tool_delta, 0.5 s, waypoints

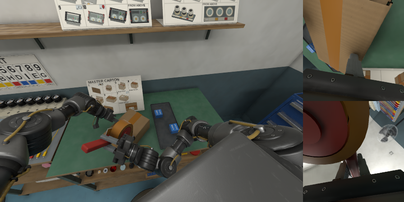R -206 448 210, -93 -23 29, -36 76 -55, 23. L -232 636 432, 48 87 13, -77 35 53, 0. Base. Head -29 45. Camera 755, 0 71 70, 100 0 0

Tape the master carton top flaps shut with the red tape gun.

R560420385480505493478 L492500479499500500500 B500500500
